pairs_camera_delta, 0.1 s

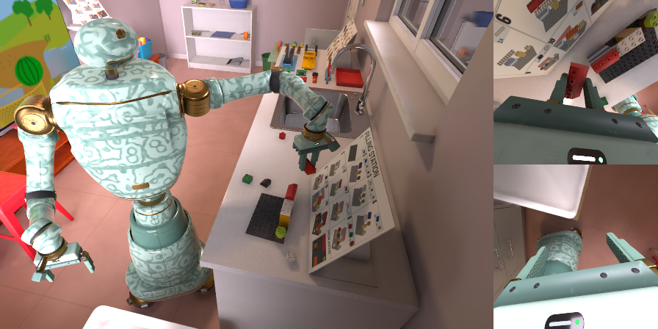R -569 351 909, -1 77 64, -96 16 -21, 110. L 206 3 952, -1 77 64, -94 21 -27, 31. Base. Camera 1196, 1 -77 -64

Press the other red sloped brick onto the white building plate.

R: position x=+0 y=+0 z=+0 | L: position x=-27 y=+25 z=-37 rotation rx=-0.3 ry=+11.5 rz=+9.7 grip=-31 | base forward=+0 left=+0 turn_left=+0.0
